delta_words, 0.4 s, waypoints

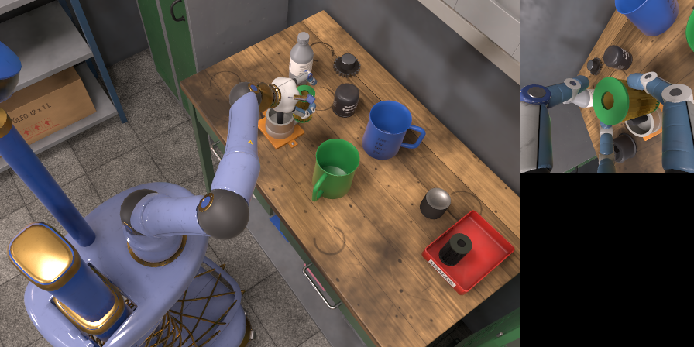R 119 1045 843, 62 58 53, -44 82 -38, 56, tips 0 -34 146, 32 17 147, -33 17 147. Base. Camera 2178, 0 87 49, 100 0 0

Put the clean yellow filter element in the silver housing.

R left 54 down 17 away 61 ccw 8 close 15t500500500i481498495m519497495 B500500500
